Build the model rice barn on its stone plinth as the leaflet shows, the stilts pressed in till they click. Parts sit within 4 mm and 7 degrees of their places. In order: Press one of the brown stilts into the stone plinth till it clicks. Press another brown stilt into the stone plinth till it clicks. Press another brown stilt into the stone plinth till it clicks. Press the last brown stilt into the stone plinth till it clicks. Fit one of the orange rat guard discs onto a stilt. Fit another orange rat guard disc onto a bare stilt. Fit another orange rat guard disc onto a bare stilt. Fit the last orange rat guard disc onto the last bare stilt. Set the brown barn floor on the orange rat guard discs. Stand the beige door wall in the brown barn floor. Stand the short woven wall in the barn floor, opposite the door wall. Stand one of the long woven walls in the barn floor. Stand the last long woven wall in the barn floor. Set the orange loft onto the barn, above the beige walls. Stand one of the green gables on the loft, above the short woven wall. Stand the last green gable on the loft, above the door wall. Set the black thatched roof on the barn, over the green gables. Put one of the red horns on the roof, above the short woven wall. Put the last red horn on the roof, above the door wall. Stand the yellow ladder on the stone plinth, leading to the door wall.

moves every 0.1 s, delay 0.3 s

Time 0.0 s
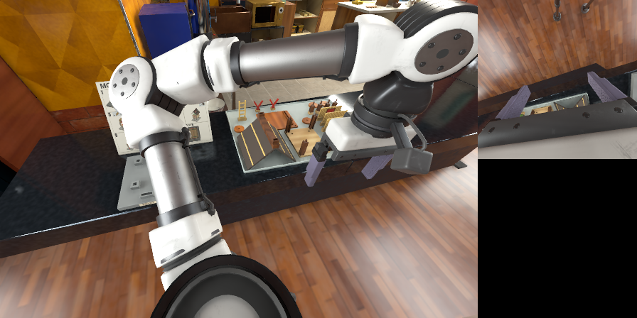C547 R545574302499600500401499485110e460539320 E491548

hold
R500497500
R500490500e500491500
R500482500e500482500
R500477500e500477500
R500476500e500477500
R500479500e500478500
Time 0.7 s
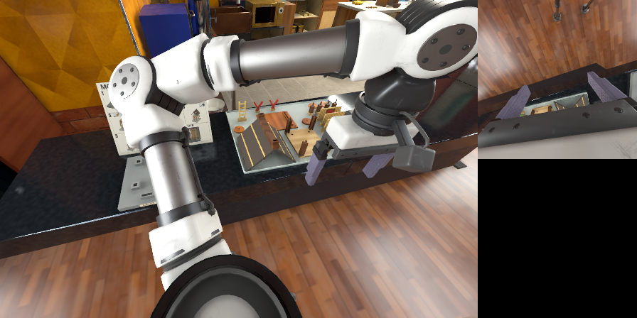C547 R545573302500600500401500485110e460539320 E491548

R500486500e499483500
hold
hold
R500500500
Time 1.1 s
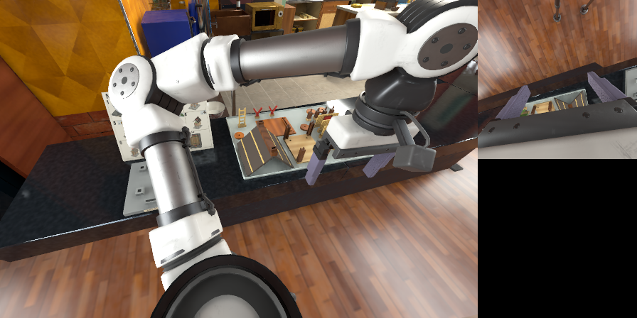C547 R545574302499600500401499485110e460539320 E491548

hold
hold
hold
B502497501
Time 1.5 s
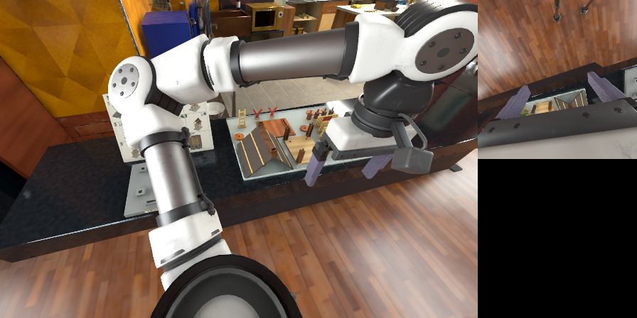C547 R545574302499600500401499485110e460539320 E491548

B505493502
B509488503
B513484504
B516480506
B518476507
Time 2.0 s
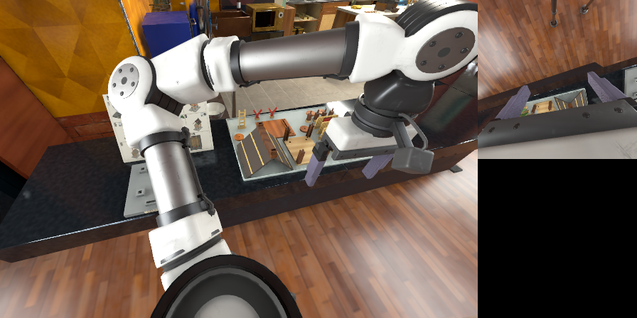C547 R545574302500600500401500485110e461539321 E491548

B521472508
B524469509
B526467510
B528464510
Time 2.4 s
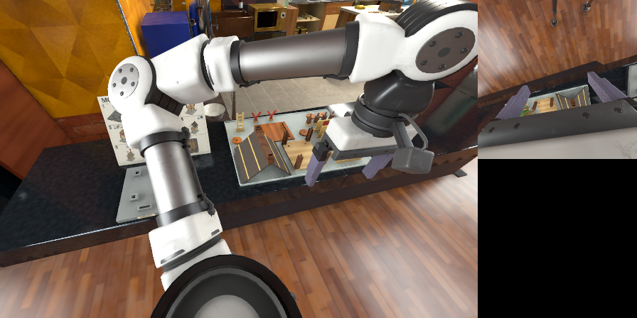C547 R545574302500600500401500485110e461539321 E491548

B530461511
B532459512
B533458512
B534457512
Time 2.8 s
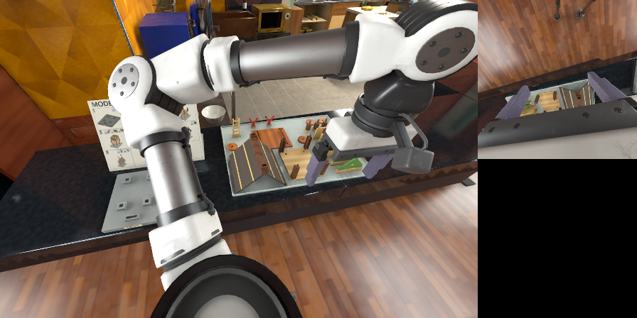C547 R545574302500600500401500485110e462539322 E491548

B534456513
B534456513
B534456513
B534457512
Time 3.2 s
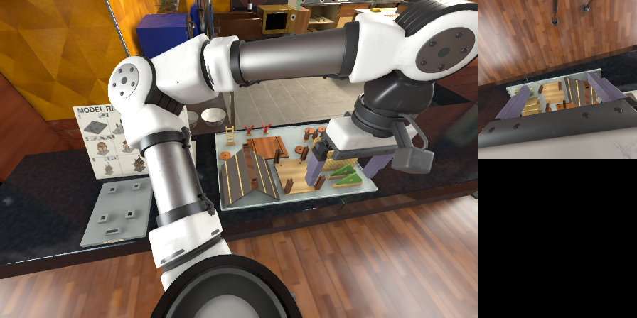C547 R545574302500600500401500485110e462539322 E491548

B533458512
B531460511
B529462511
B528464510
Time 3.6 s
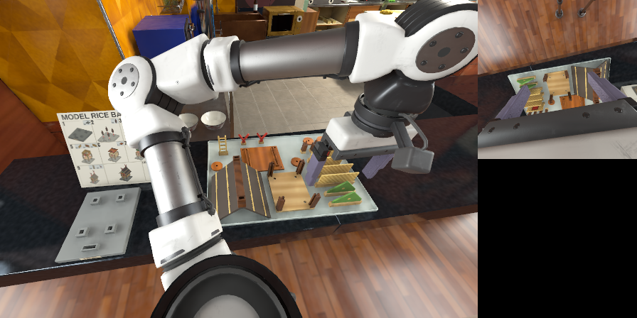C547 R545574302499600500401499485110e461539321 E491548

B526467510
B523470509
B520473508
B518477506
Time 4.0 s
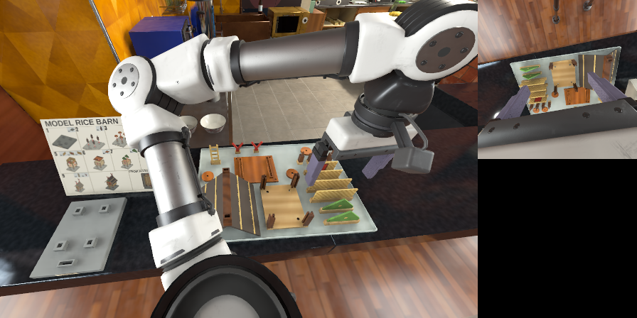C547 R545574302499600500401499485110e461539321 E491548

B515481505
B512485504
B508489504
B504494502
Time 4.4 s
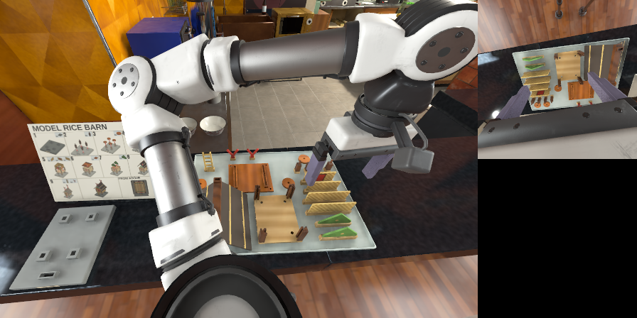C547 R545574302499600500401499485110e460539320 E491548

hold
hold
hold
hold
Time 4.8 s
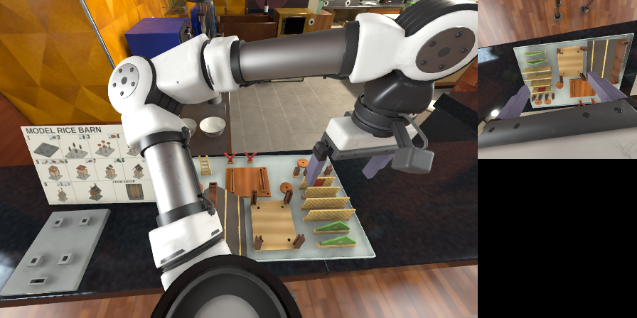C548 R545574302499600500401499485110e460539319 E491548

hold
E512503
E535509
E558516
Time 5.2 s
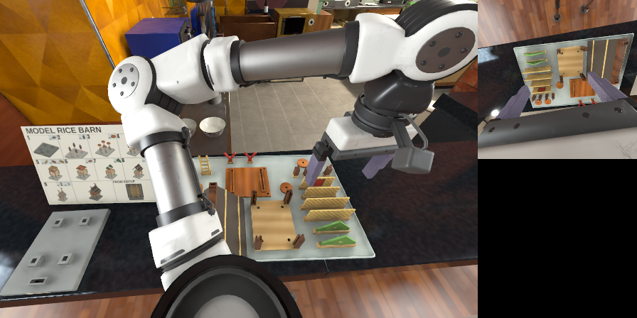C547 R545574302499600500401499485110e460539320 E491548

E566518
E551514
hold
hold
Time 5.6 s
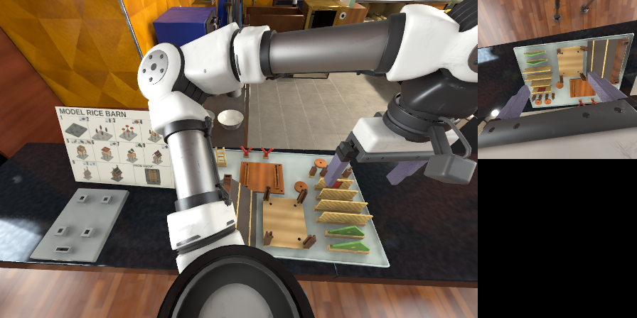C550 R558573293499600500400499504110e478538326 E502550

hold
hold
hold
hold
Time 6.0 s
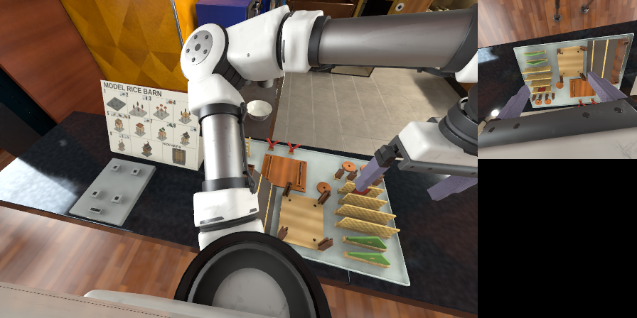C552 R564572287499600500401499514110e488537328 E508552

R503507507500496500500
R507514514500491500492
R510521521500486500500
R512525524500484500475
R513527526500483500500
R513528527500482500480
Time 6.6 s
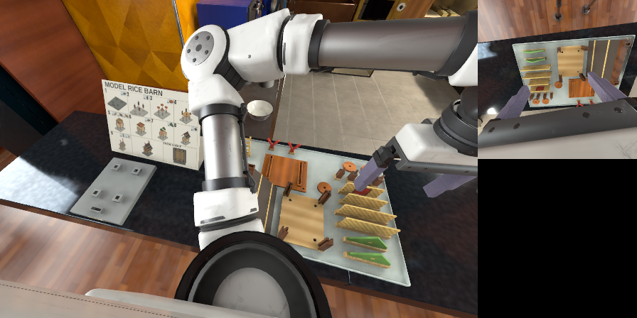C552 R566576291499600500400499505110e487538328 E508552

R513528527500482499500
R513528527501483499480
R513528527501483500500
R513529527501482500481
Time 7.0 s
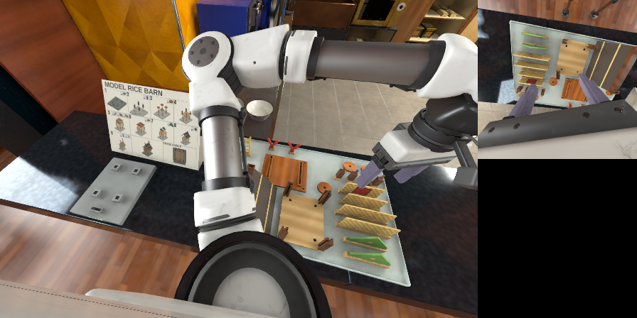C552 R571588302499600499402499479069e487542329 E508552

R513529527500482499500
R513529527500483499500
R513528526501483500500
R513528526501482500500
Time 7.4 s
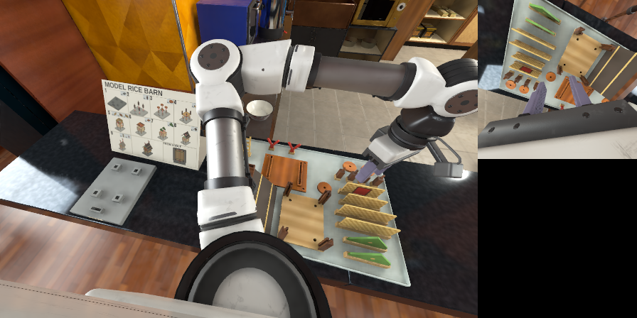C552 R577600313499600500411499454036e489545331 E508552

R513529527500482500500
R513529527500483500500
R513528527501483499500
R513529526501482499500
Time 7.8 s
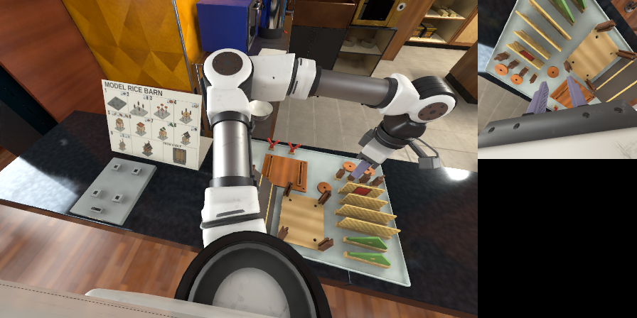C552 R582613325499600500426499432036e494550333 E508552

R513529526501482500500
R513529526500483500500
R513529526500483499500
R511528525501484499500
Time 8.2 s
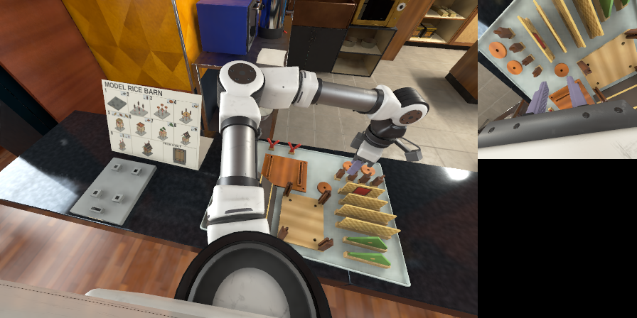C552 R588625336500600500447499415036e500556335 E508552

R510522520501487500500
R507516514501491500500
R504508507501495500500
hold
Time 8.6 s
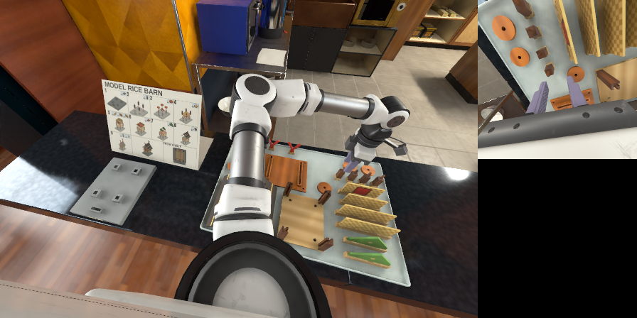C552 R593637347500600500469500405036e506563336 E508552

hold
hold
R500500500
R500502500
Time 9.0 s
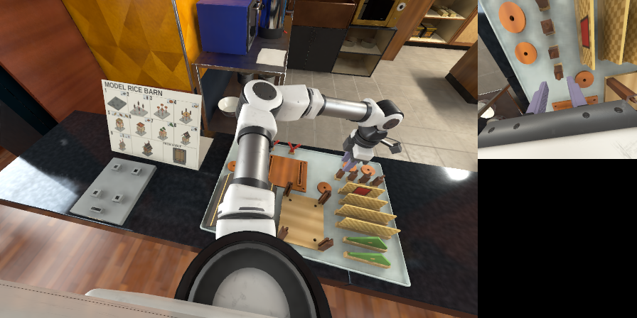C552 R595640350500600500475500403036e508564336 E508552

R501511498499501500500
R502521496
R502528497
R501530499
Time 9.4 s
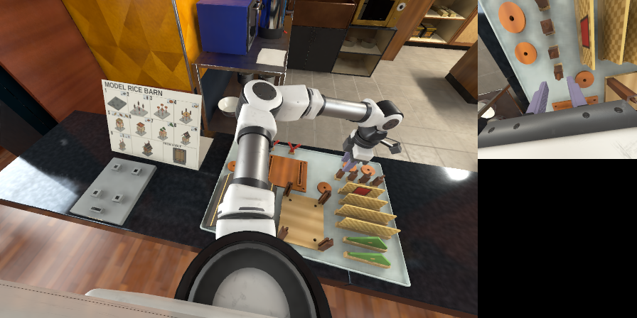C552 R595642350500600500475500403036e508566336 E508552

R500525500
R499518500
R500508500
hold
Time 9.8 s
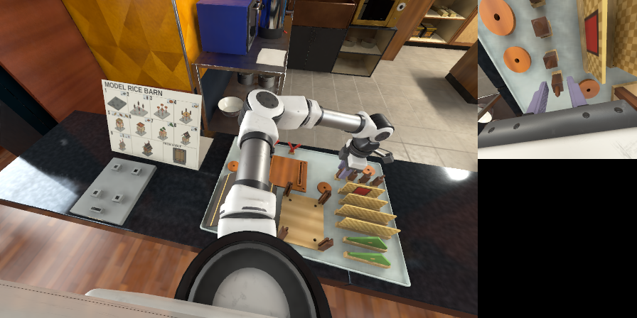C552 R596654349500600499474499403036e510572337 E508552

R500500500
R500500500500500500464
hold
hold
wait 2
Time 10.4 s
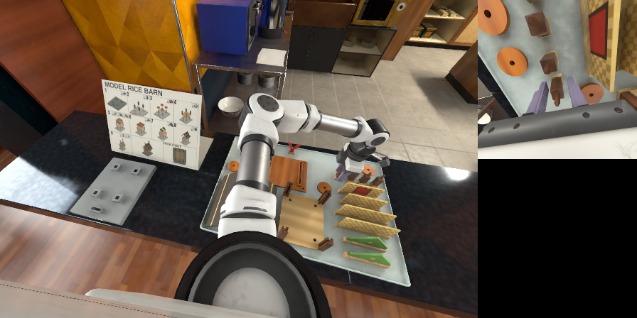C552 R596656349500600499474499403036e510573337 E508552

hold
hold
hold
R499492500
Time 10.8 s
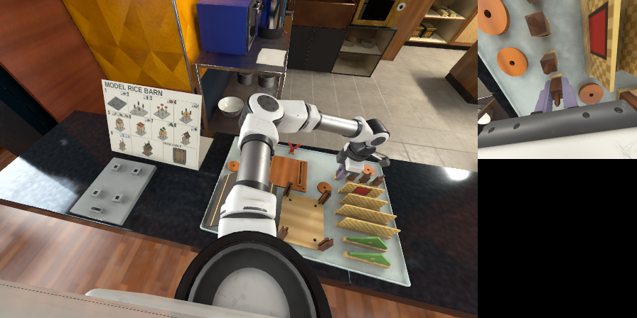C552 R596656349500600499474499403017e510573337 E508552

R498482500
R492474500
R484470501
R469473502
R457478502
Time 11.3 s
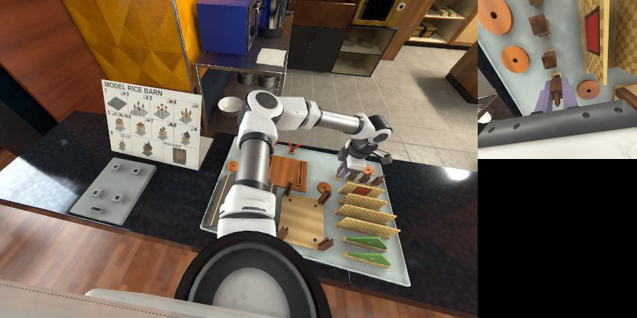C552 R594649349500600500474500403017e508569337 E508552

R449481502499499500500
R447482502
R446483502
R446484503
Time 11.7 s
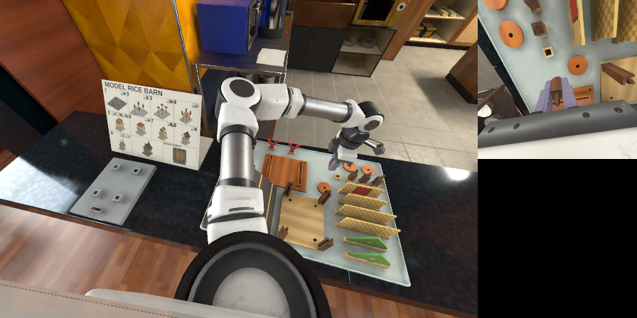C552 R577639349500600500475500403017e491561336 E508552

R446483503500499501500
R446483502
R446483502
R446484502
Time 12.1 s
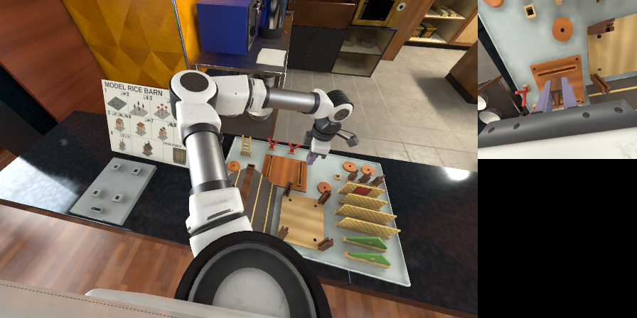C552 R554632350500600500475500403017e469555329 E508552

R446484503
R446484503
R446483502
R446483502
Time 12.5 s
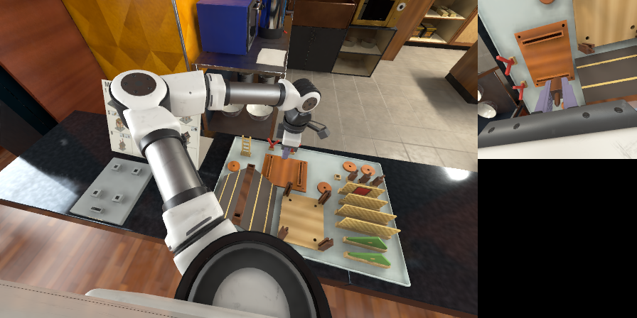C552 R531625351500600500476500403017e449551317 E508552

R446485502
R445487502500499500500
R444492503
R443497503
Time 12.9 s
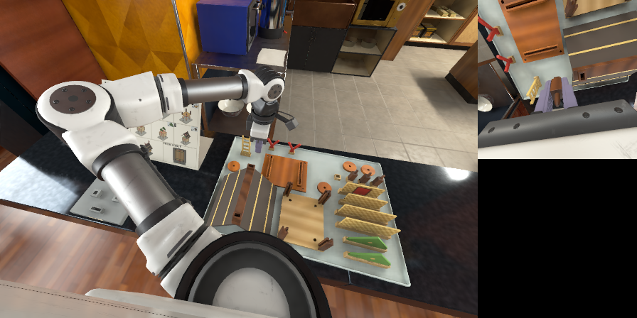C552 R508618352500600500476500403017e434548302 E508552

R443501502
R444502502
R444505502
R444509502
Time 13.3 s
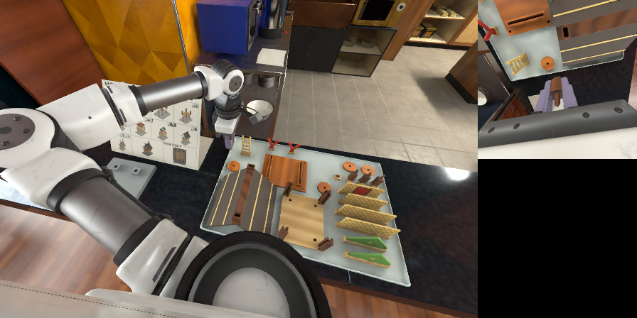C552 R484616353501600500476500403017e423550286 E508552

R445512502
R445512502500499501500
R445511502
R444511502
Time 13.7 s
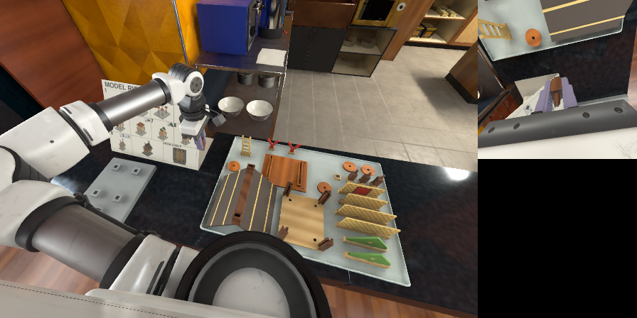C552 R460619353501600500476500403017e417554275 E508552

R445511502
R445512502
R444511502
R445511502
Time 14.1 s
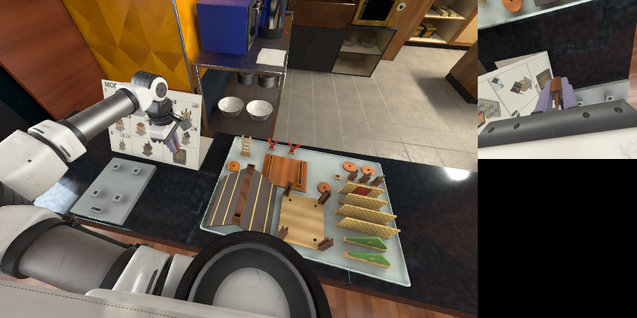C552 R436624354501600500477500403017e414558268 E508552

R445512502
R445511502
R445511502500499501500
R445512502
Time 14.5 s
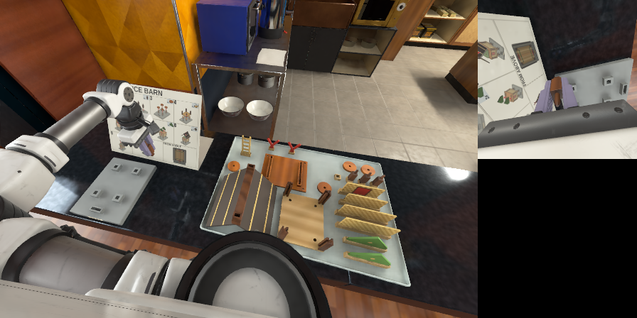C552 R413629355501600500477500403017e412563265 E508552

R446512502
R447513503
R453514503500500501500
R461517502
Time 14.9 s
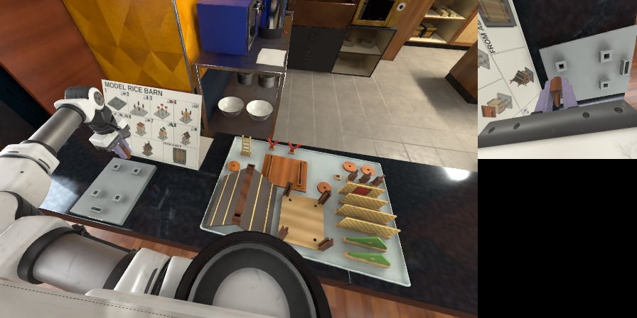C552 R389634356501600500478500402017e413568269 E508552

R475520502
R488520501
R497512501
R500504501
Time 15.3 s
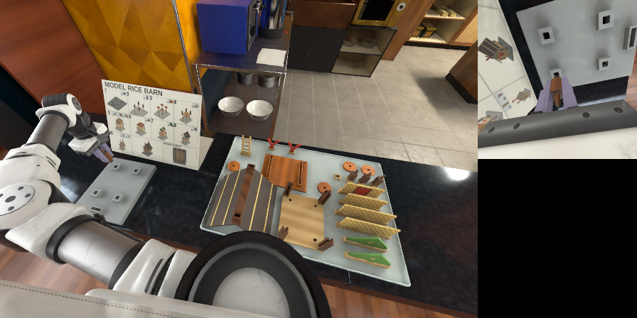C552 R372641356501600500478500402017e415574278 E508552

hold
hold
R504504503
R506507504500500499500
R505506503
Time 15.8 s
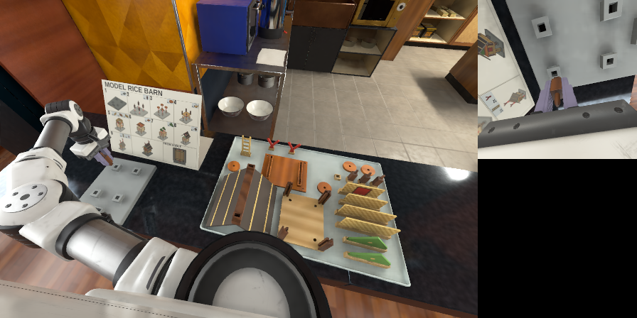C552 R371644356500600500478500402017e415576278 E508552

hold
hold
hold
R500504500
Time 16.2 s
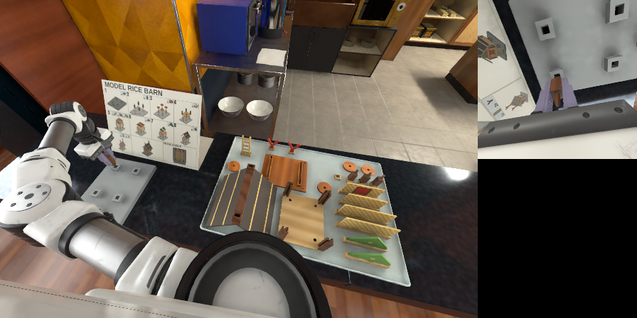C552 R373646358501600500478500402017e415577279 E508552

R499508500
R499511500
R500511500
R500512500
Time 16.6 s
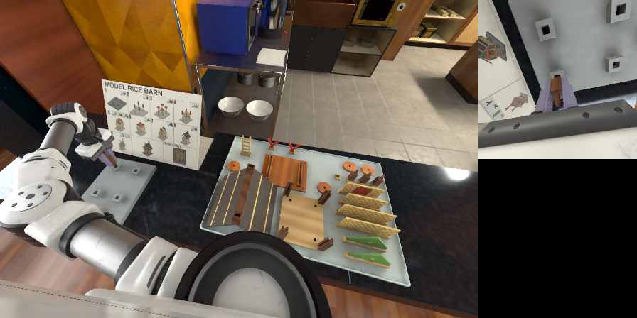C552 R373648358501600500478500402017e416578279 E508552

R500513500
R500514500
R500517500
R500518500
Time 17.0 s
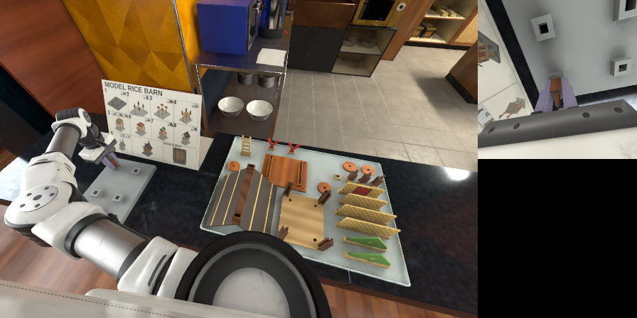C552 R373652358501600500478500402017e416580280 E508552

R500517500
R500513500
R500508500
R500503500
R500499500
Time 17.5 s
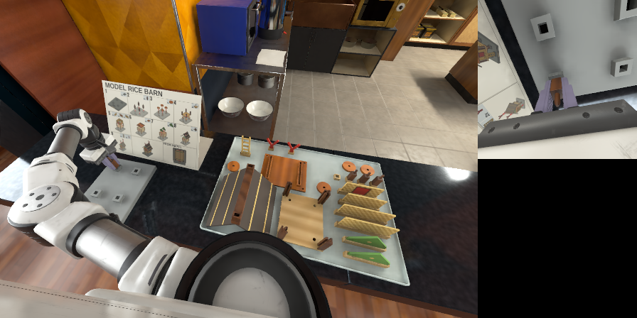C552 R372652358500600501478501402017e415581281 E508552

R500498500
hold
hold
R500498500500500500519
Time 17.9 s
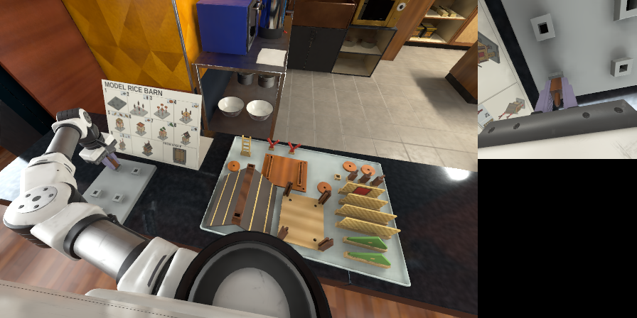C552 R373652357500600500478500402017e416580279 E508552

hold
hold
hold
hold
hold
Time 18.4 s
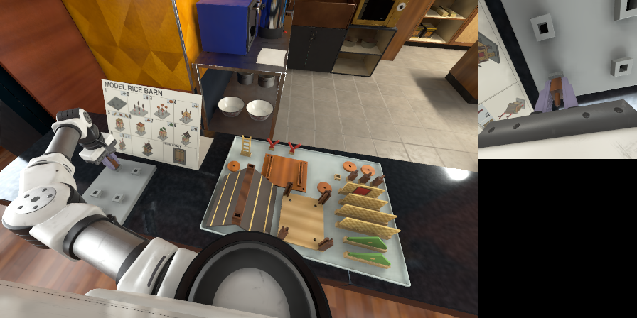C552 R373652358500600501478501402033e416580279 E508552

R500494500
R500483500
R500473500
R500468500
R505468500
